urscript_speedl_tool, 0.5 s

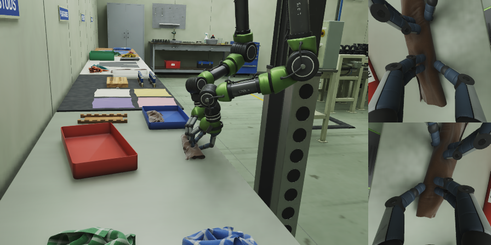R 61 471 1349, -24 85 -46, -73 -47 -49, 17, tips 0 -17 146, 12 16 147, -12 16 146. L 74 472 1260, -41 85 32, 87 47 -15, 16, tips 0 17 145, 12 -16 147, -12 -16 146. Base. Camera 1316, 1 29 96, 100 -4 0

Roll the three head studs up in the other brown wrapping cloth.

speedl(in_tool([-0.006, 0.014, 0.006, 0.00, 0.00, 0.00]), a=5) # right
rq_move(221) # right
set_thumb([0.000, 0.000, 0.000]) # right
set_index([0.000, 0.000, 0.000]) # right
set_middle([0.000, 0.000, 0.000]) # right
speedl(in_tool([-0.008, -0.014, 0.006, 0.00, 0.00, 0.00]), a=5) # left
rq_move(222) # left
set_thumb([0.000, 0.000, 0.000]) # left
set_index([0.000, 0.000, 0.000]) # left
set_middle([0.000, 0.000, 0.000]) # left
set_base([0.000, 0.000, 0.000])
